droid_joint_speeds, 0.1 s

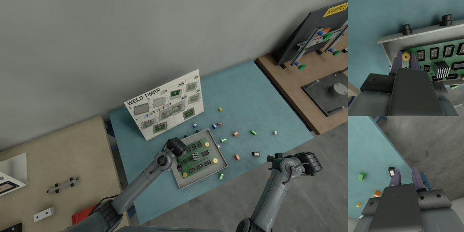R joints -10 2 35 107 39 -102 17, 260 -510 936, 0 0 -100, -100 0 0, 32. L joints -3 3 -43 98 2 -94 45, 309 -5 894, 0 0 -100, 5 -100 0, 22. Torso joints 607. Base. Camera 216 2 1714, 36 1 -93, 3 -100 0

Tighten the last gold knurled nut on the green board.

[0.00, 0.00, 0.00, 0.00, 0.00, 0.00, 0.00, 0.66, -0.04, -0.07, 0.24, -0.02, -0.87, 0.00, -1.35, 0.86, 0.000, 0.000, 0.000, 0.00]
